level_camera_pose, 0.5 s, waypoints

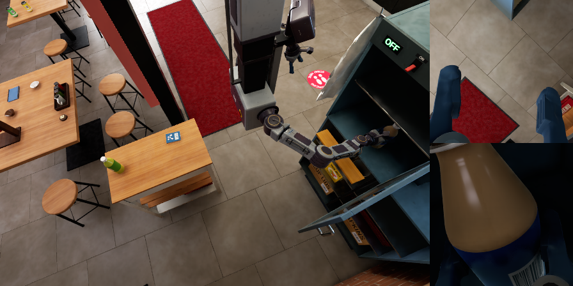R 769 1073 533, 94 16 29, 30 -1 -95, 66. L 334 902 895, 34 94 -10, -64 15 -76, 72. Base. Camera 1311, -11 89 44, 99 12 0
R692768383594516529530499405066 L584725474534594490436515424072 B500500500

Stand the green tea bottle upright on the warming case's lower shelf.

R690770382594516529529499404072 L584725474532594491437514424072
